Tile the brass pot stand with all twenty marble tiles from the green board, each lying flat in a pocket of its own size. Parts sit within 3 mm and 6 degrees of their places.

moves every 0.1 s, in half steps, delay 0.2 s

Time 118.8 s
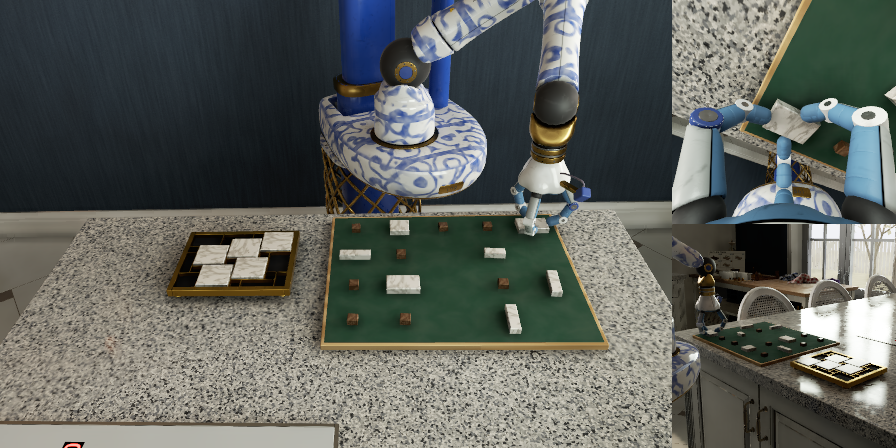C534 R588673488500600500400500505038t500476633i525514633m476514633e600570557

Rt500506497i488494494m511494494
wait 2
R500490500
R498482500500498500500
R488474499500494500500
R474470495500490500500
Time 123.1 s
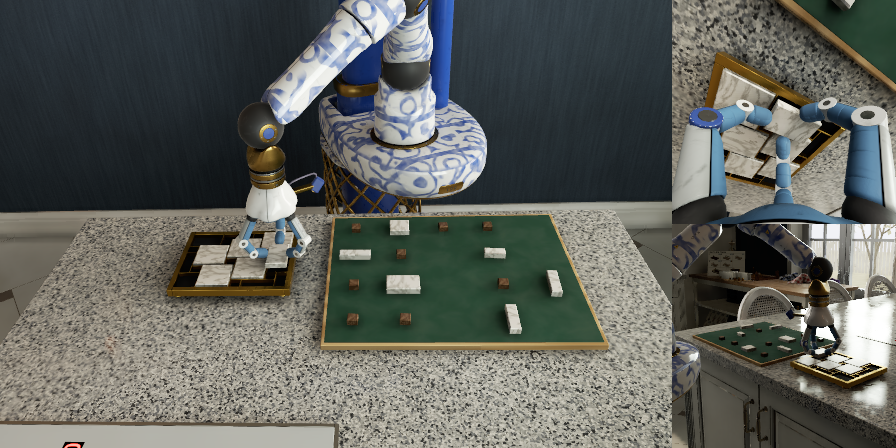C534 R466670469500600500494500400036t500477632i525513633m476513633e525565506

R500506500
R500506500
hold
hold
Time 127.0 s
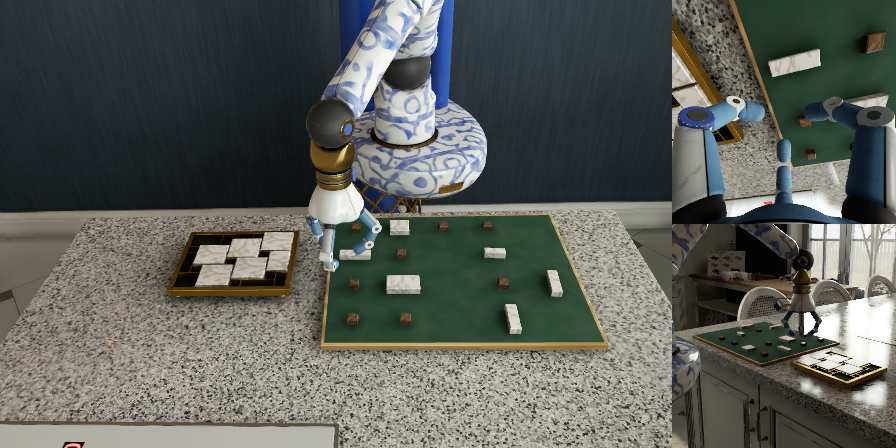C534 R495665457500600500571500430049t500468633i528516634m471516633e536558512

R548498481500464500500e512500503
R546498482500464500500e512500503
R546500482498464498500e512500501
R546500482498462498500e510500499
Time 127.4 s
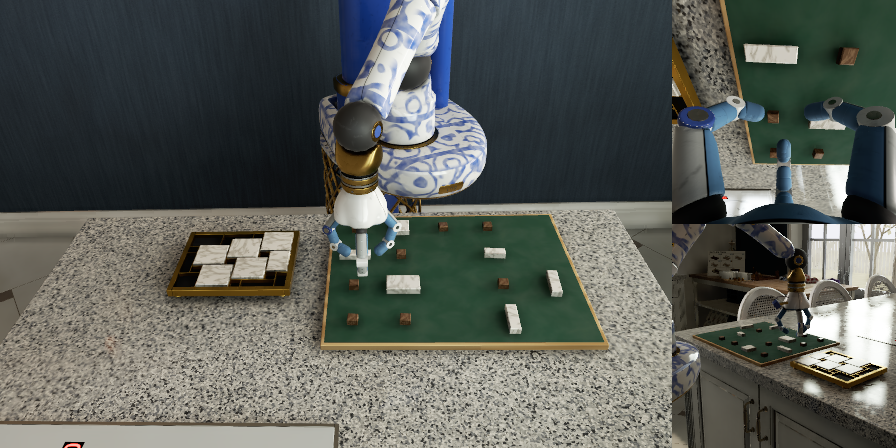C534 R505665454500600500587501451049t500468633i528516634m471516633e539557513

R546502482500462500500e508502499
R540510484500464500500e507506495
R531522487500466500500
R519526492500474500500
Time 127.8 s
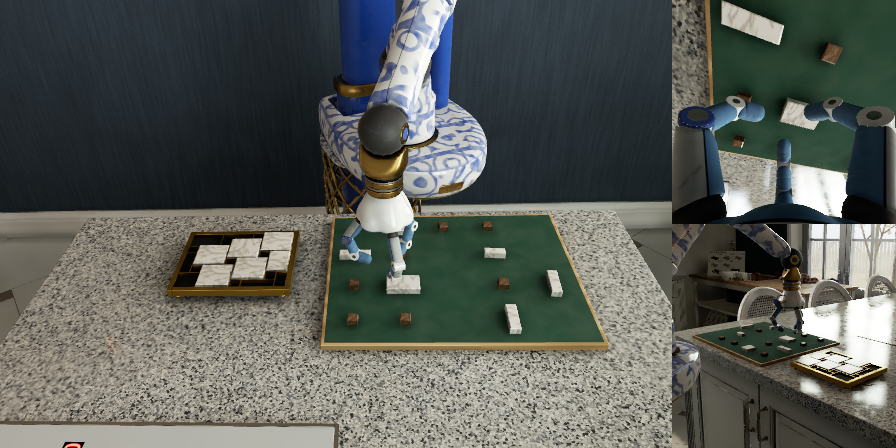C534 R515665450500600500597500476049t500468633i528516634m471516633e542558513

R513524495500482500500
hold
R502504498
hold
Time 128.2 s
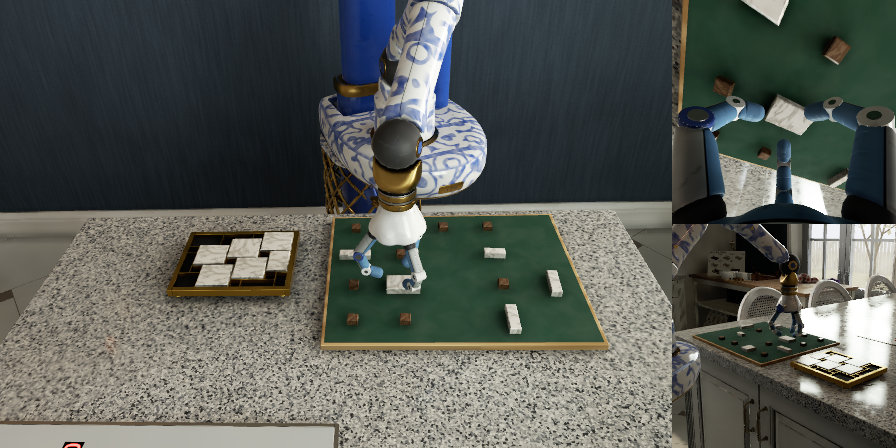C534 R519670448500600501600500494049t500468633i528516634m471516633e542560510

hold
R498504500498500500500
R498510500498498500500
R500514500
R500514500
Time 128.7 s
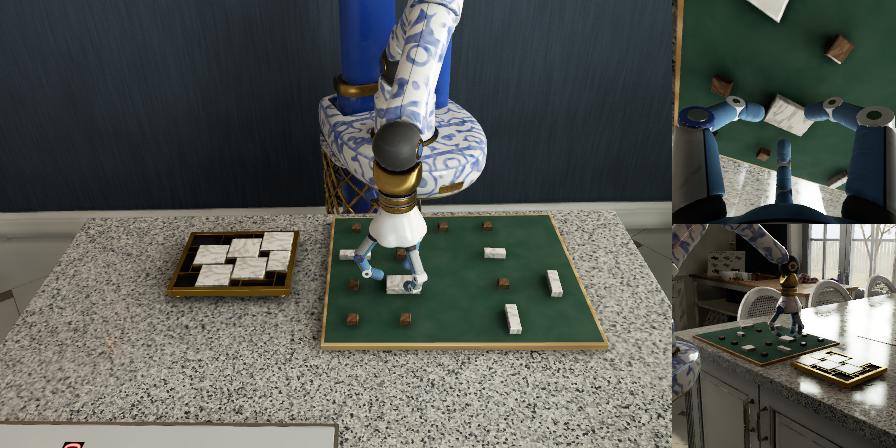C534 R519671448500600500600500494049t500468633i528516634m471516633e542560510

R500512500
R500510500
hold
hold
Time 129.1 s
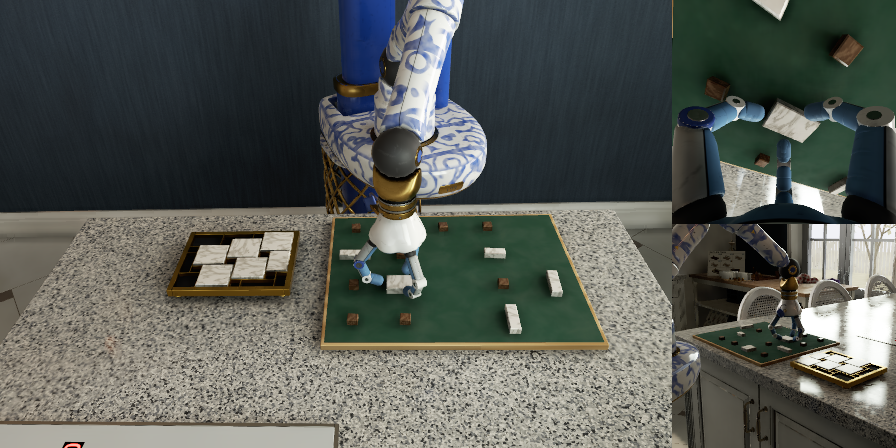C534 R519674448500600500600500494049t500468633i528516634m471516633e542561509

Rt500502499i498499499m503499499
Rt500504499i496498499m505497499
hold
Ri495497500m504497500
Ri495497500m504498500
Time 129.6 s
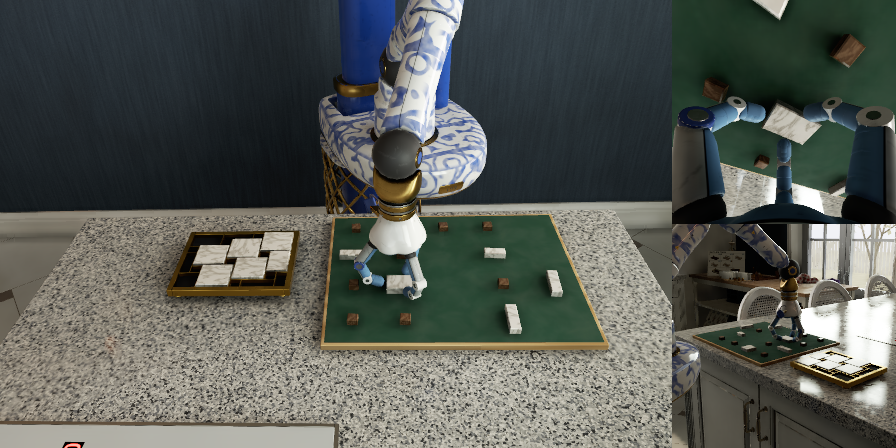C534 R519674448500600500600500494045t500470632i527516633m473515633e542562509

Rt500503501i499500500m500501500
Rt500505500i500500499
Rt500505500m500501499
Rt500501500
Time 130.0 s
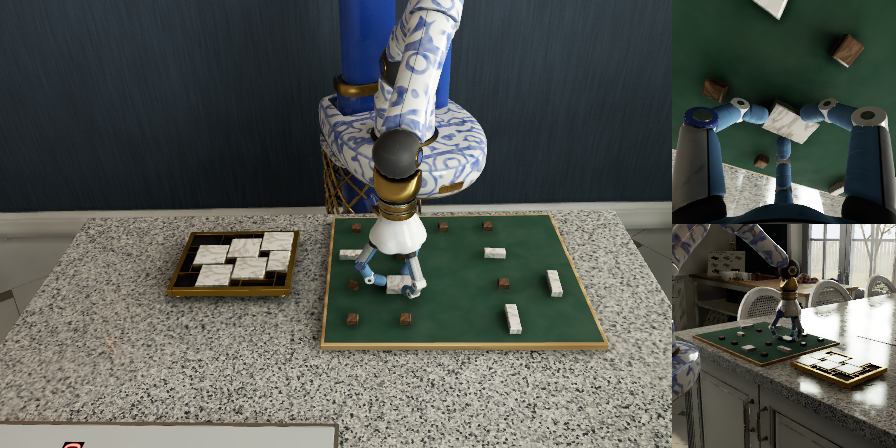C534 R519674448500600500600500494039t500473633i525514634m475513633e542561509

Rt500500499i495498498m504497498
Rt500502498i492496497m508495497
Rt500505497i489494495m511494495
hold
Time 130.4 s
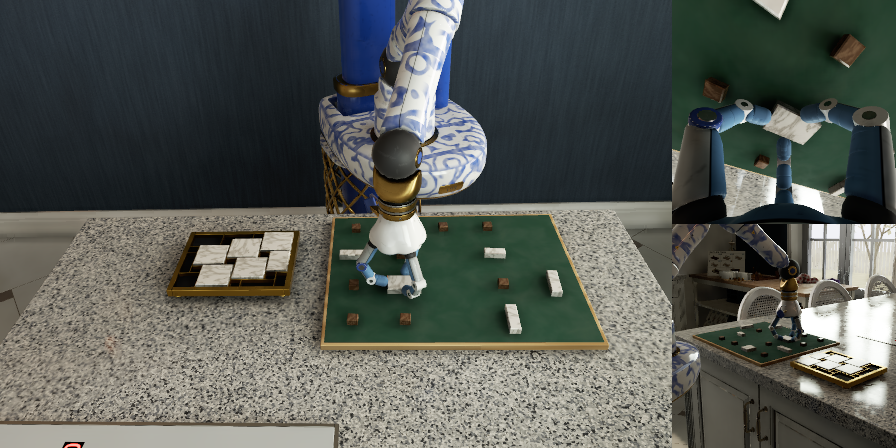C534 R519674448500600500600500494038t500476632i525514633m475514632e542562509

hold
R500492502
R498482502
R489472505
R477468510
R454466518
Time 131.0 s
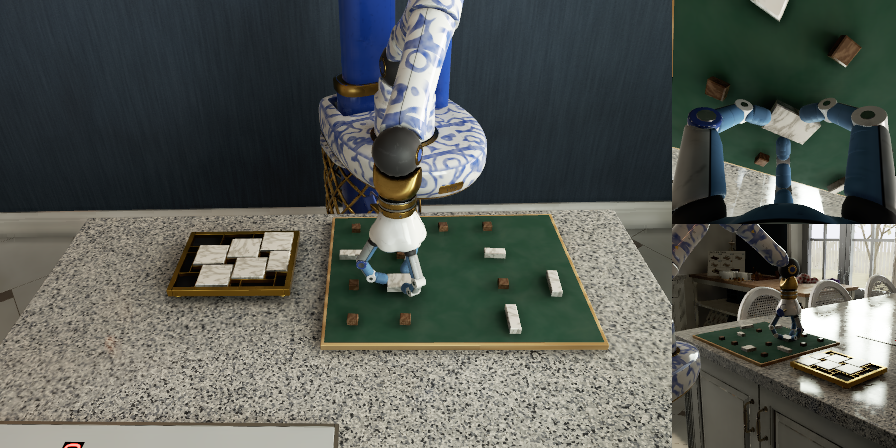C534 R519672448500600500600500494037t500476632i525513633m475513633e542561510

R433470528
R414482534
R406494539t500503498
R400498540i488497494m511497494
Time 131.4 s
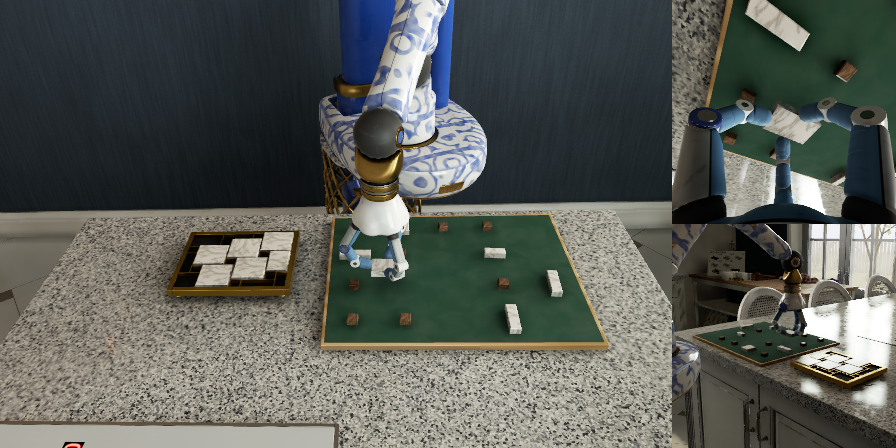C534 R510666452500600499600500494036t500477631i525512633m475512633e537557513

R399498542e459500504
R399500542t500503499m511498495
R402500541
R400498540500500502500
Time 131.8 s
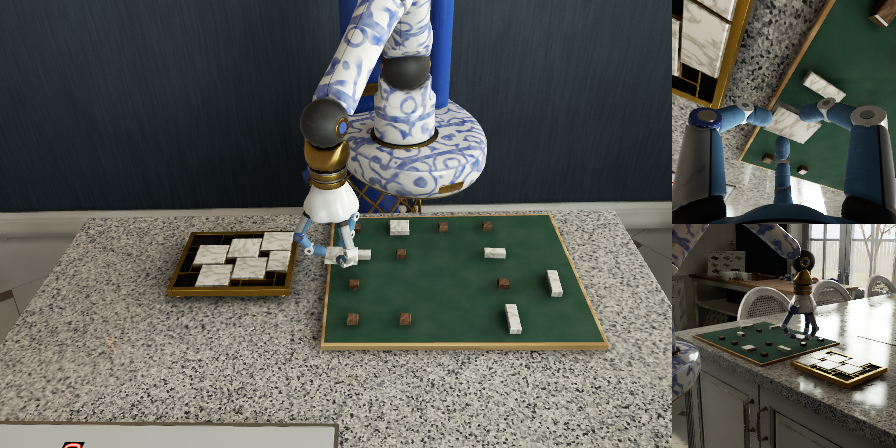C534 R490665460501600500600499494035t500477631i525512633m476512632e528555515

R399498542
R399500542
R399500542t500502499
R400498540
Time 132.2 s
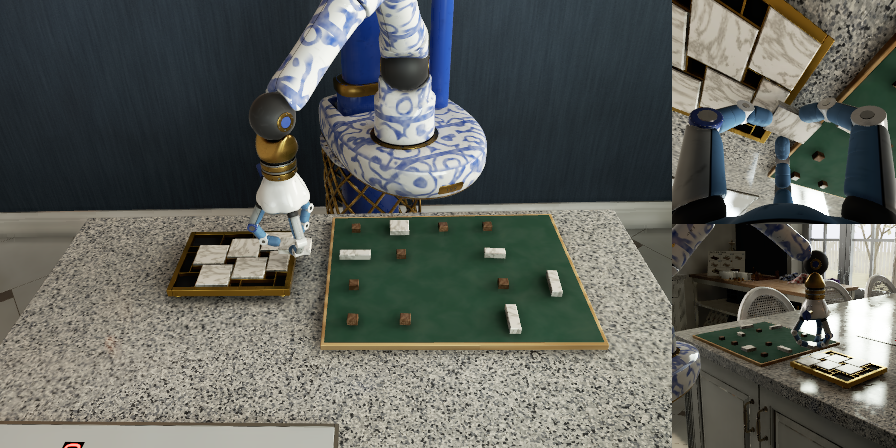C534 R469665468501600500600499495035t500477631i524512633m476512633e517557515

R402498541
R399500542
R404500541500500502500m512499494e448526501
R416502534
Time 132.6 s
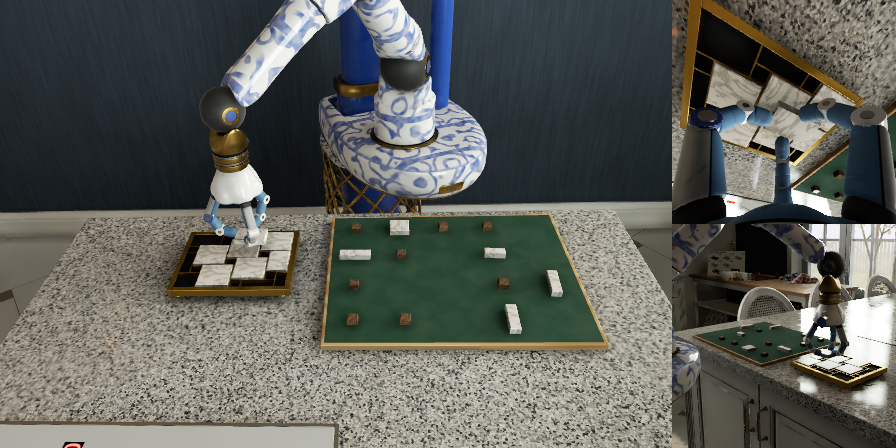C534 R448665477501600500600499495035t500477631i524512633m476512632e505560516

R435504526
R456512520
R473518511
R487516505
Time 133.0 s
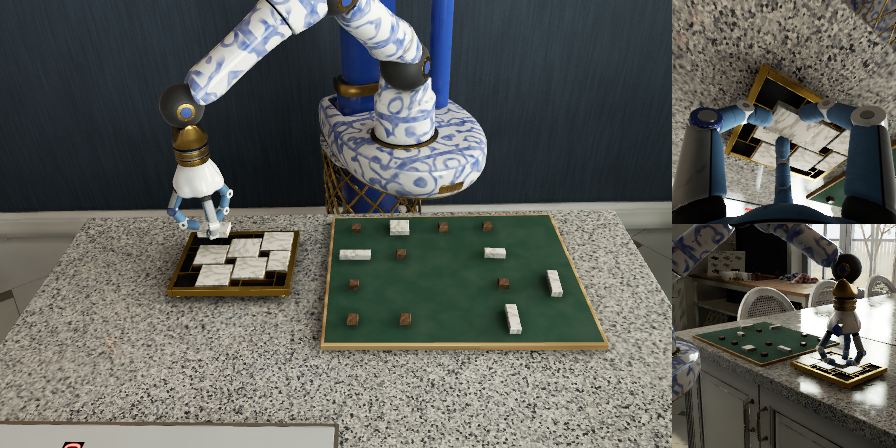C534 R430666484501600500600499495035t500477631i525512633m476512632e495565517

R496512502
hold
hold
hold
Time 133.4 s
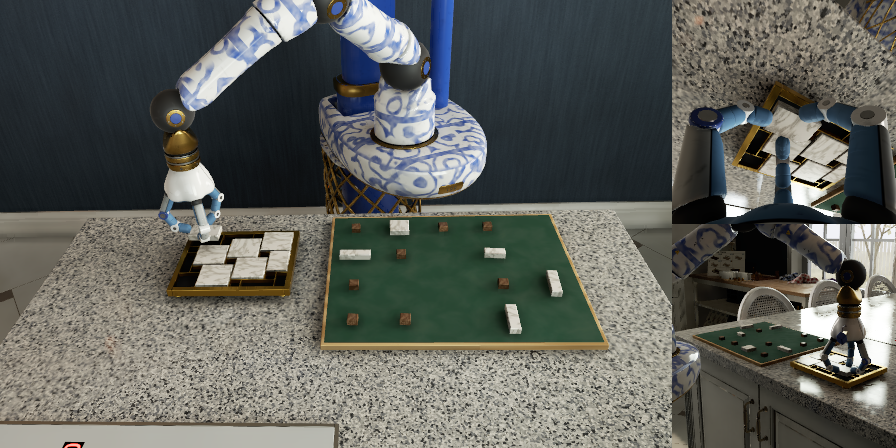C534 R427669486500600500600500495035t500477631i525512633m476512632e492568517

R502504498t500501500
R502510498
R502512498i487497493
R500510500
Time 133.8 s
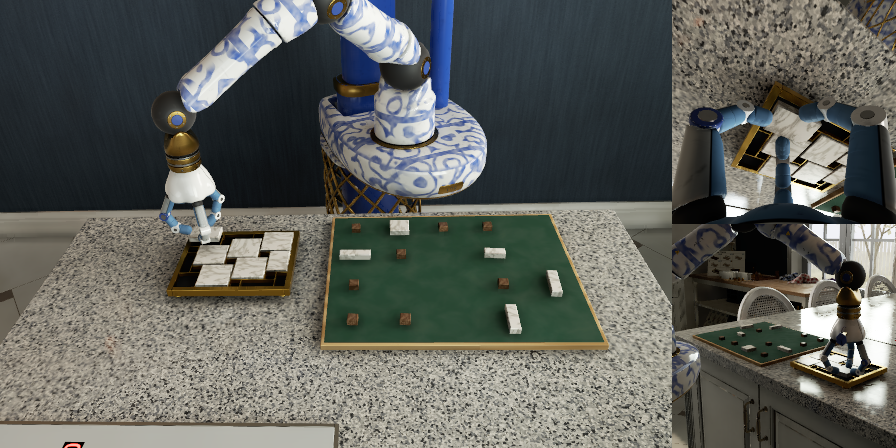C534 R427670486500600500600500495035t500477632i525512633m476512632e492568517

R500508500
R500506500
Ri487498493
hold
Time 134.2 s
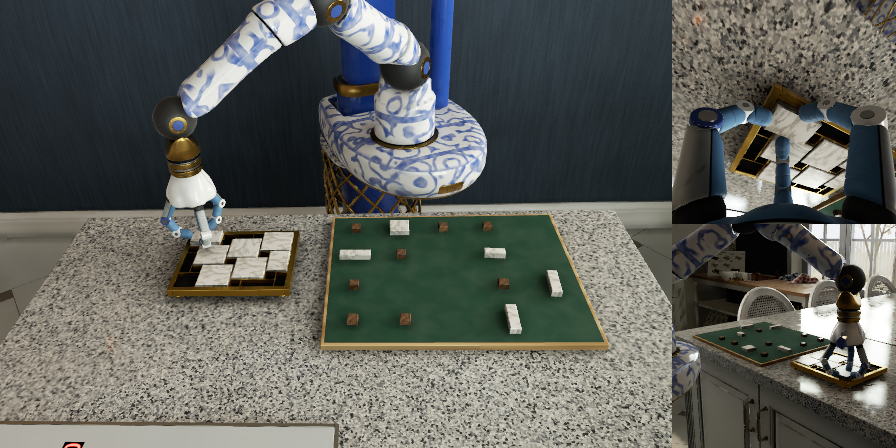C534 R427672485500600500600500495035t500477632i525512633m476512632e491569516

hold
R500500500t500501500i493499497m506499497
Rt500499500i500500501m501500500
Ri501500500m499500500
Rt500498500i502501500m498501500
Rt500496500i502502500m497502500
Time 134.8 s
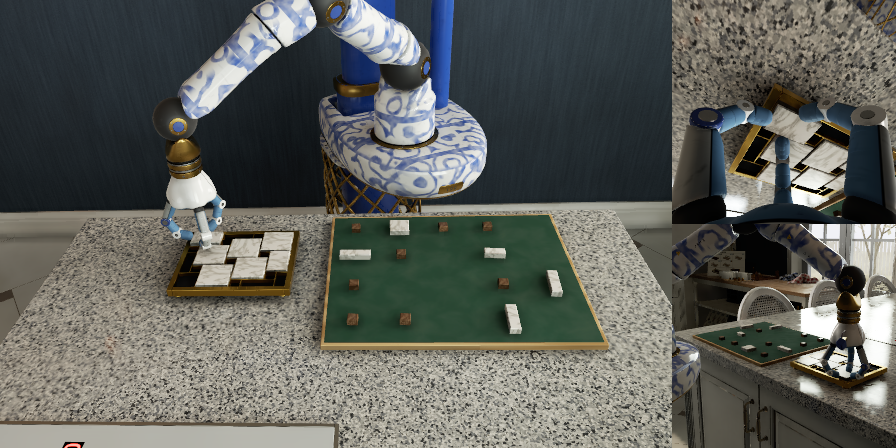C534 R427672485500600500600500495036t500477632i525512633m476512632e491569516

Rt500492501i504504501m496504501
Ri503503501
Rt500495501i502502500
Ri500501500
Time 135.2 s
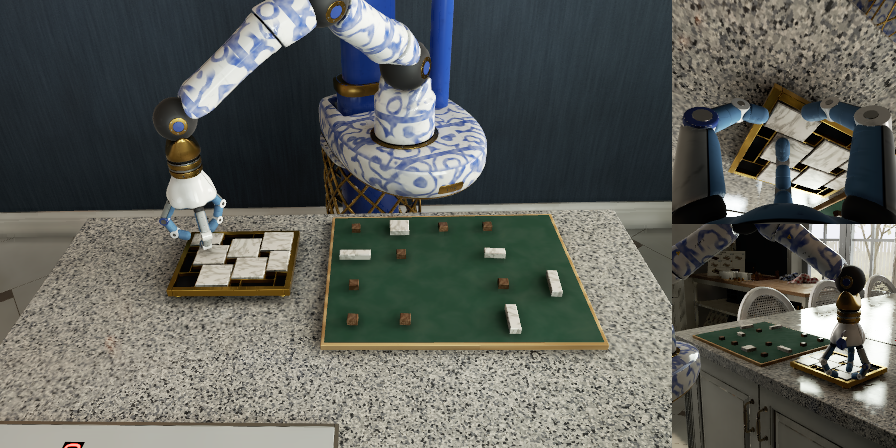C534 R427672485500600500600500495045t500471632i528515633m473514633e491569516

hold
Rm500501501
hold
Rm500502501
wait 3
Rm499501500
R502502502
hold
R500502500
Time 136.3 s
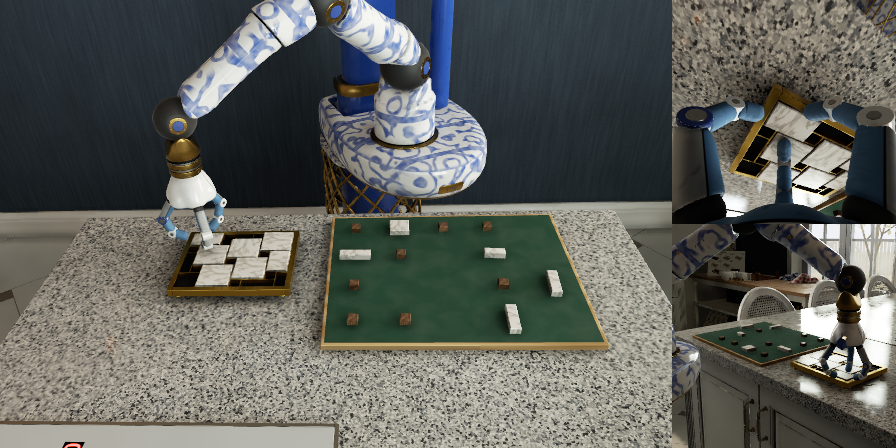C534 R427672485500600500600500495049t500468633i528516634m472516633e491569516

hold
Rm499501501
R500500500
R500492500
R502484500
R514474501
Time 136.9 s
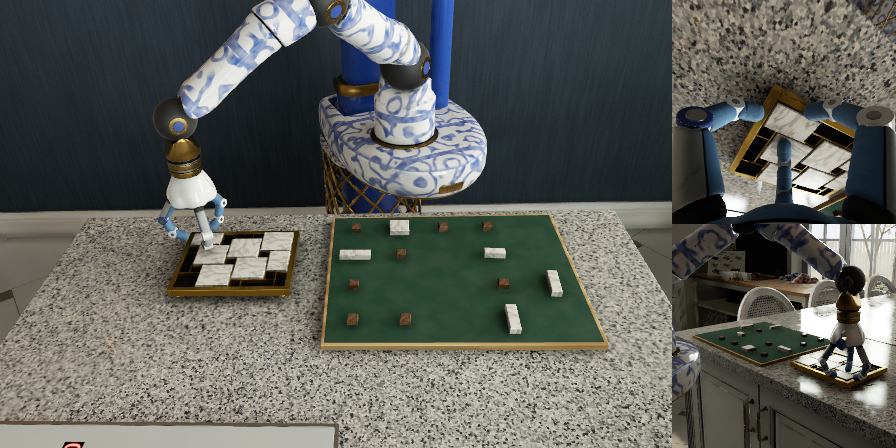C534 R427672486500600500600500495049t500468633i528516634m472517633e491569516

R528470503m500499500
R552472503m501499500
R578482504
R600490504
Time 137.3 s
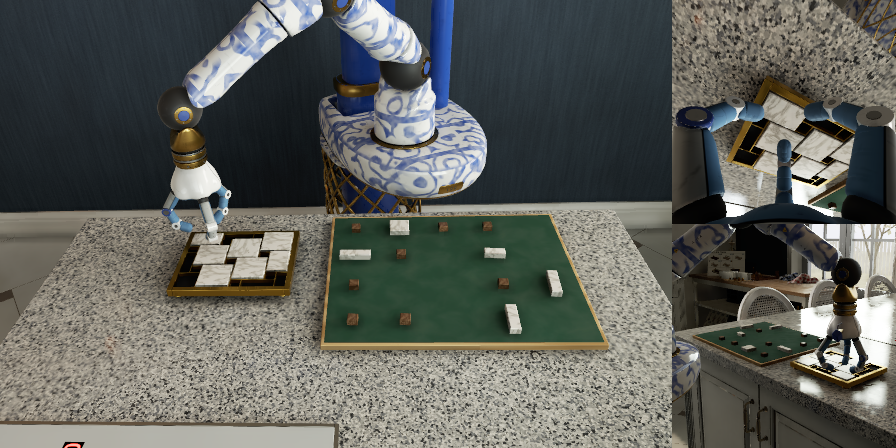C534 R431667486500600499600500494049t500468633i528516634m471517634e494566517

R612496505e571454513
R618500505502502498500e573458515
R618500505e568462523
R618500505
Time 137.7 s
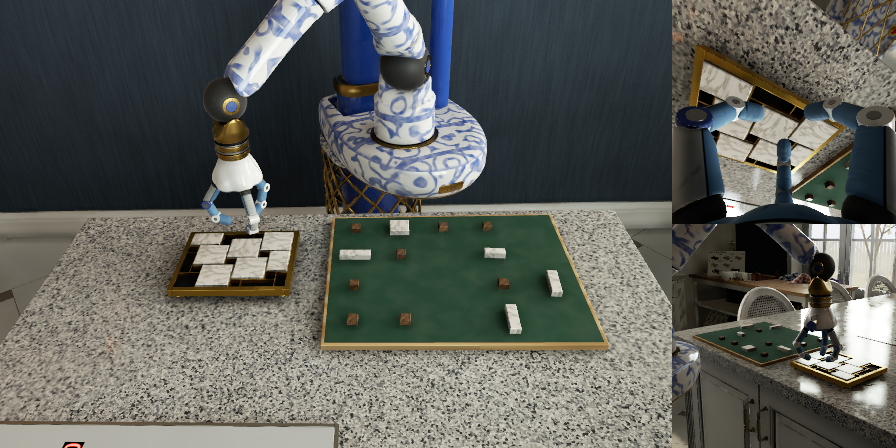C534 R452665487499600499600501494049t500468633i528516634m472516634e507555521

R618500505
R618500505
R618500505
R618500505
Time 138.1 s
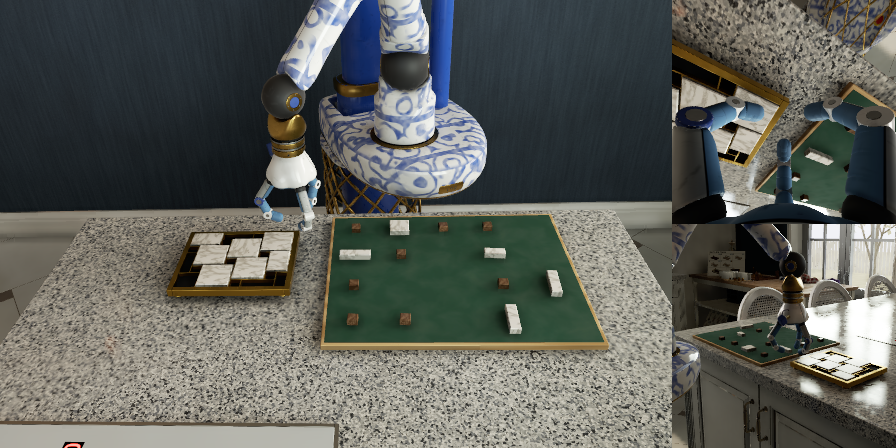C534 R477665488499600500600501494049t500468633i528516634m472516634e520548527

R618500505
R618500505
R616500505e543488528
R600508506500502498500
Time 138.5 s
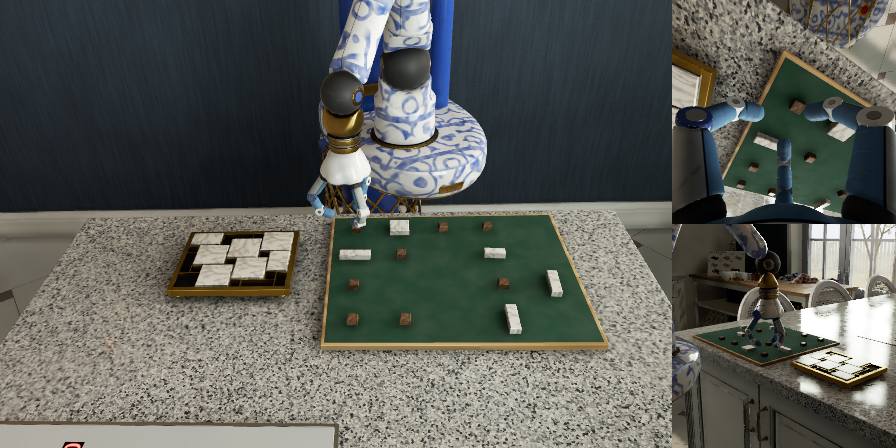C534 R501666490499600500600501494049t500468633i528516634m472516634e530542535

R578518504
R552522501
R532522501
R516514502
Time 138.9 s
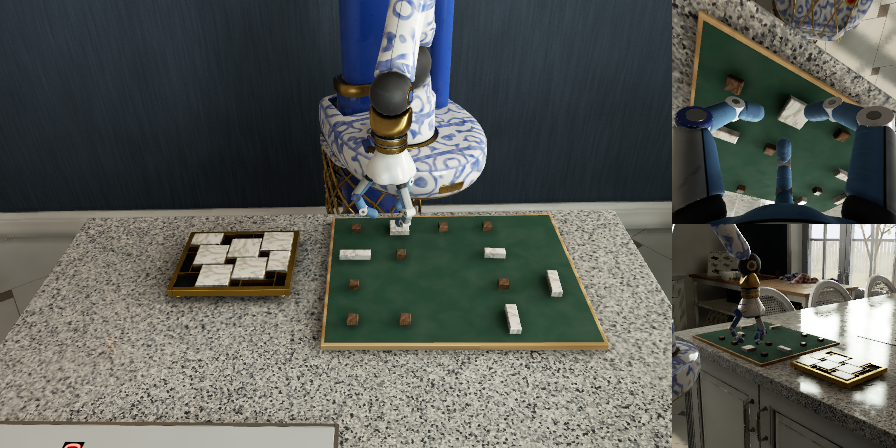C534 R520668491499600500600501493049t500468633i528516634m472516634e538541539

R504504500
hold
hold
hold
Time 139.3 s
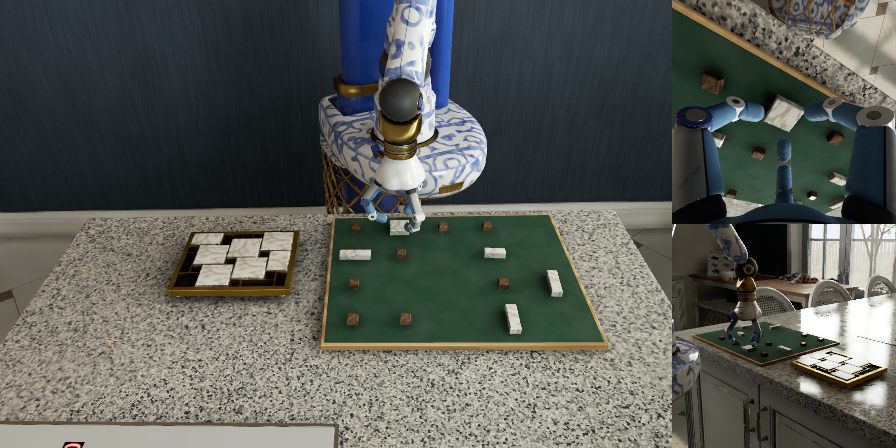C534 R523670491500600500600500493049t500468633i528516634m472516634e540542537

hold
R500504500500498500500
R500510500
R500514500
R500514500
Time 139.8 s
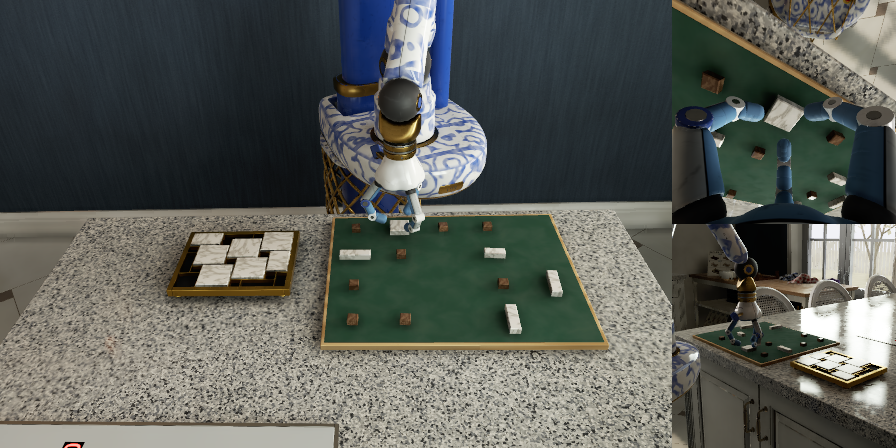C534 R523671491500600500600500493049t500468633i528516634m472516634e539542537

R498510500
R498508500
R500504500
hold
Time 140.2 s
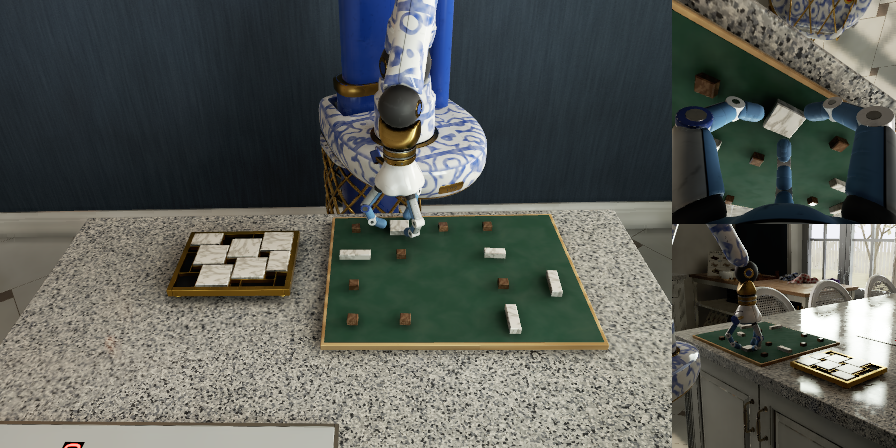C534 R523673491500600500600500494049t500468633i528516634m472516634e540543534

hold
Rt500504500i496498499m504498499
hold
hold
Ri495497500m505497500
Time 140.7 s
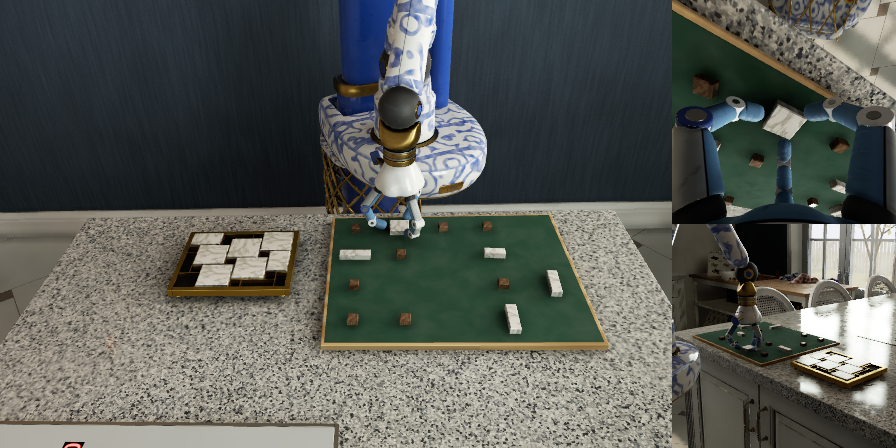C534 R523674491500600500600500494047t500468633i528516633m472516634e540543534

Rt500503500m505497500
Rt500507500i499500500m501500500
Rt500506500i500501499m500500499
hold
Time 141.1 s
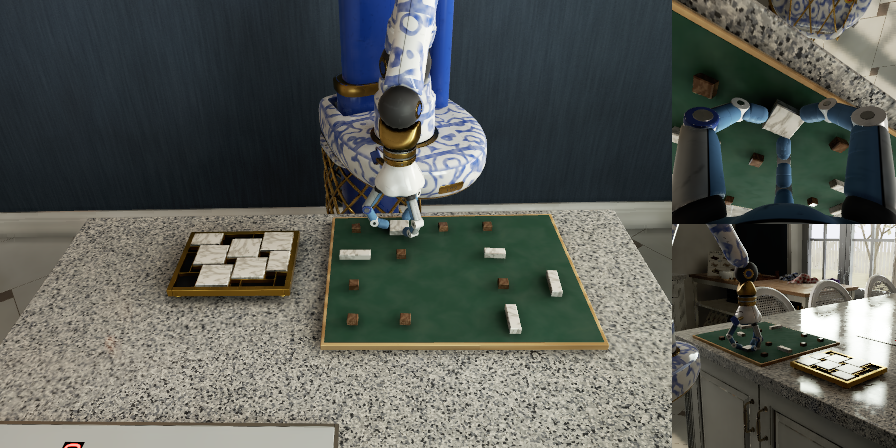C534 R523674491500600500600500494039t500473633i525513634m476513634e539543534

Rt500499498i494497497m506497497
Rt500500498i492495497m508496497
hold
Rt500502499m508497497
Rt500503499i491497496m509497496
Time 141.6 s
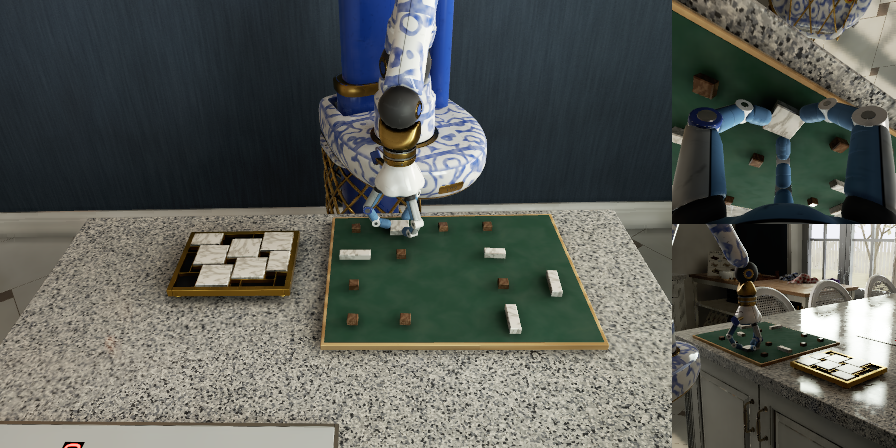C534 R523674491500600500600500494037t500476632i525513633m476512633e539543534

Rt500503498i490496495m510496495
Rt500504498m511496495
R500496500i489496495
R500488502t500505498i488495494m512495494
R494478499
R482470494
R463468486
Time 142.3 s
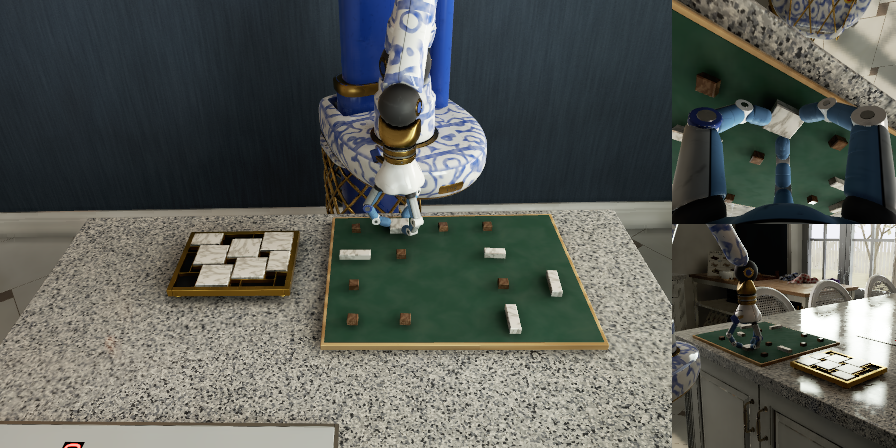C534 R523672491500600500600500493036t500476632i525512633m476512633e539543535

R440470478
R418478472
R403490466502498500500
R395498462
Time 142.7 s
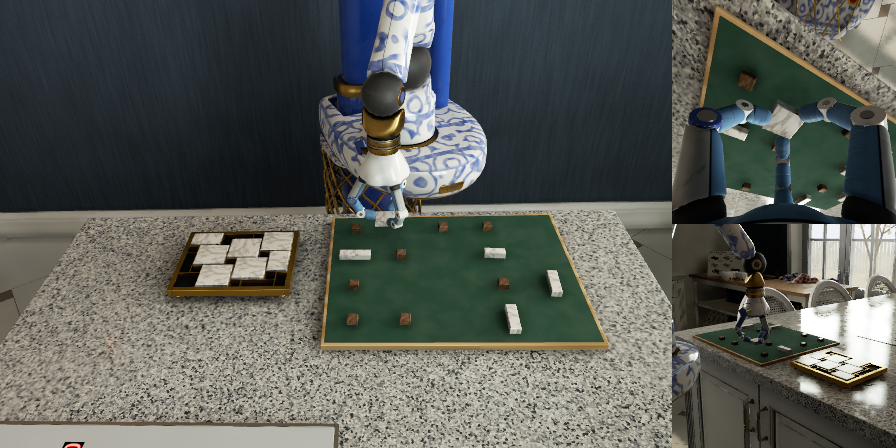C534 R514666488500600500600500494036t500476632i525512633m476512633e537541537

R393500461
R393498461e463530450
R393498463e460534452
R393500461498500502500e454538453
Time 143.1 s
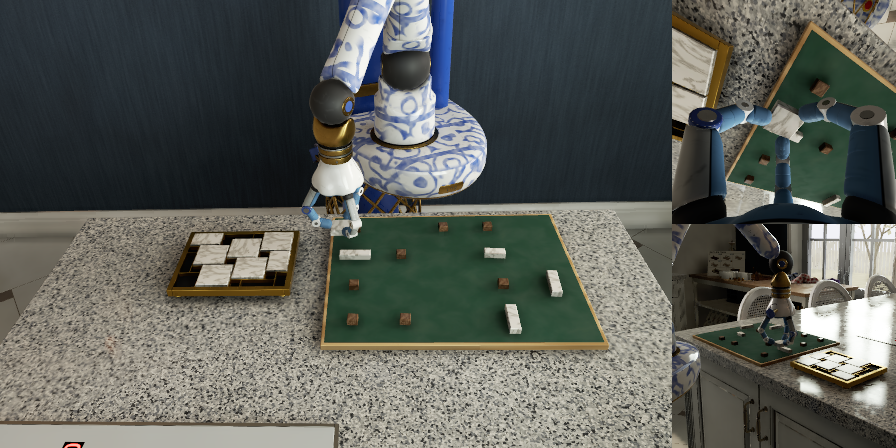C534 R492665480501600501600499494036t500476632i525512633m476512633e529546528

R393500461
R395500462
R395500464
R393498463
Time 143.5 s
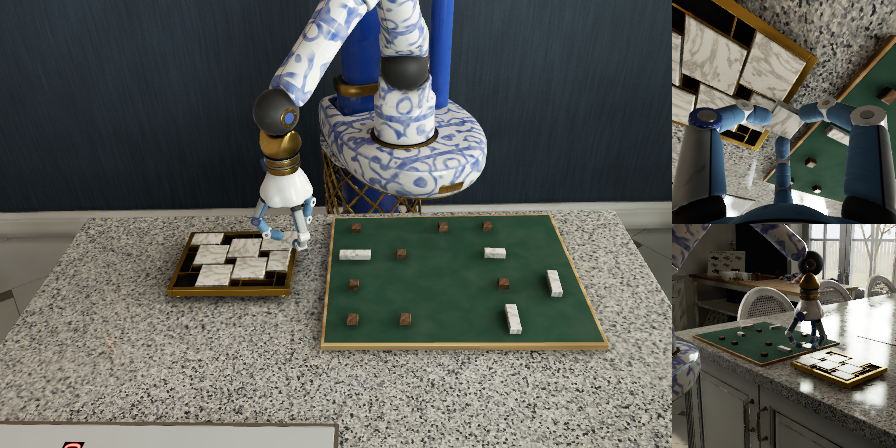C534 R470665472501600501600499494036t500476632i525512633m476512633e519554518

R393498461
R393500461i488497494
R393500461e430576473
R403502464498498502500m513497494
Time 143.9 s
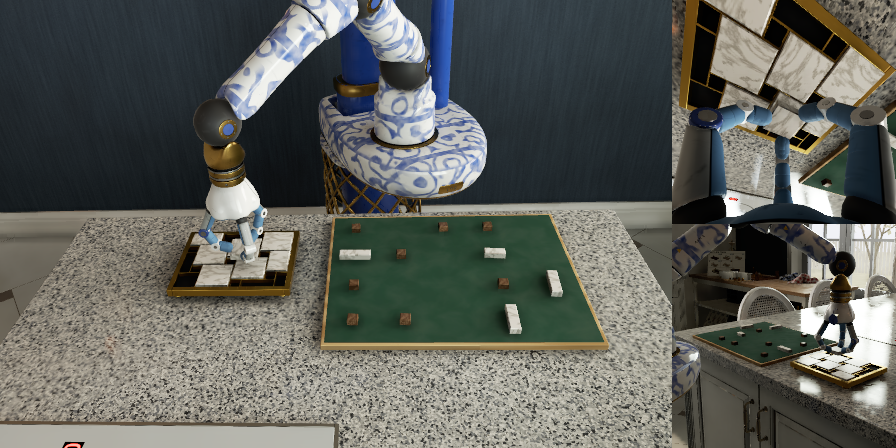C534 R448665464501600501600499494035t500477632i525512633m476511633e506565511

R421506470t500503498i487497494
R442512480
R463518486
R481520490
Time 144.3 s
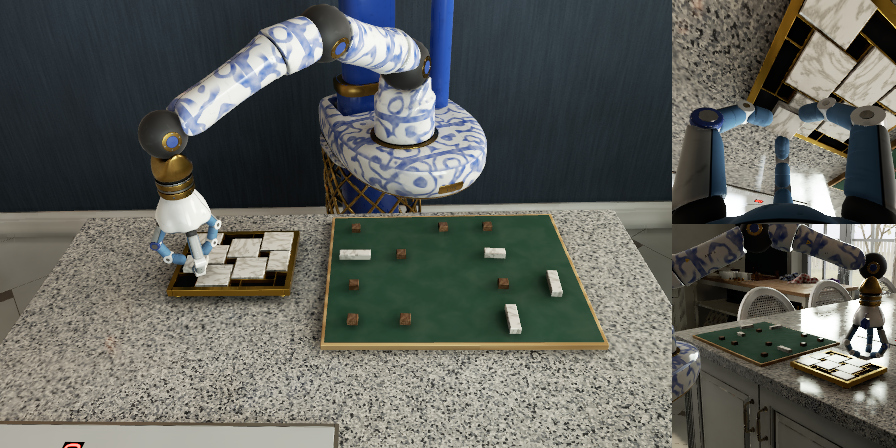C534 R429666457501600501600499495035t500478631i524512633m476511633e491582506

R492514495
R498508498
hold
hold
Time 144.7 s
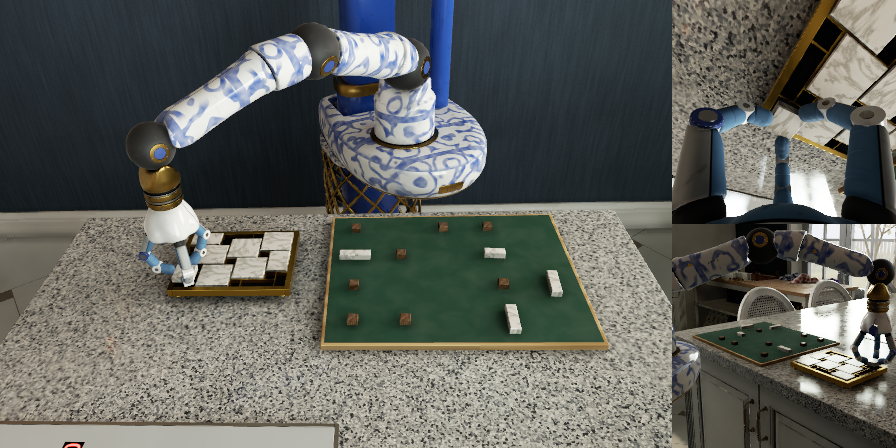C534 R425670455500600500600500495035t500478631i525512633m476511633e486589506

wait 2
Rt500502499m514498493
R500502500
R500506502
R502510502
